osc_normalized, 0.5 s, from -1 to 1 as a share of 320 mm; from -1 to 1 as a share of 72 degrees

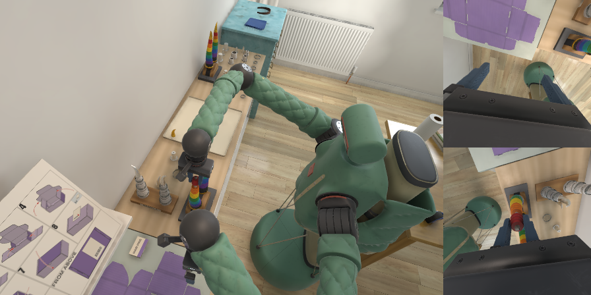R 631 256 309, -1 0 -100, 100 -5 -1, 26. L 544 524 349, 0 0 -100, 0 -100 0, 110. Base. Camera 502 732 1102, 7 -63 -77, -97 -23 10

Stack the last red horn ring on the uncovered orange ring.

[-0.001, 0.001, -0.031, 0.000, 0.000, 0.000, 0.99, 0.000, 0.000, 0.000, 0.000, 0.000, 0.000, -1.00, 0.000, 0.000, 0.000]
